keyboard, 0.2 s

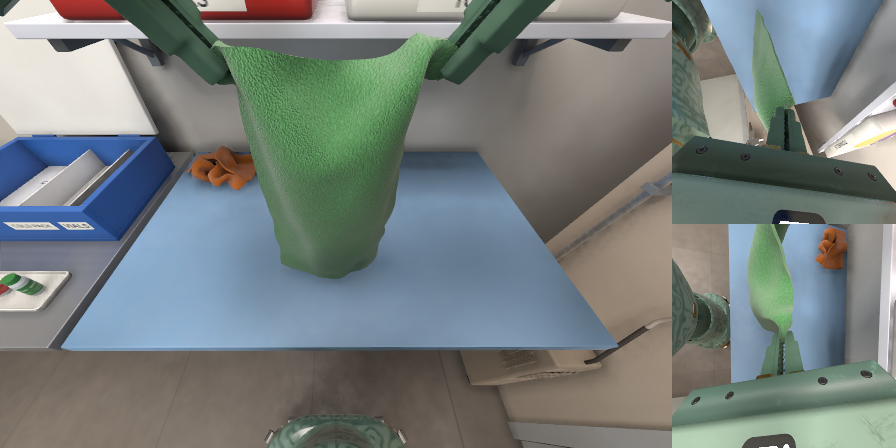R 95 50 209, -43 87 25, -21 -37 91, 4. L -96 50 207, 52 82 22, 21 -37 91, 3. Base. Head 0 50. Camera 1229, 0 77 64, 100 0 0

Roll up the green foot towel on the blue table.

R> x1 L> x3
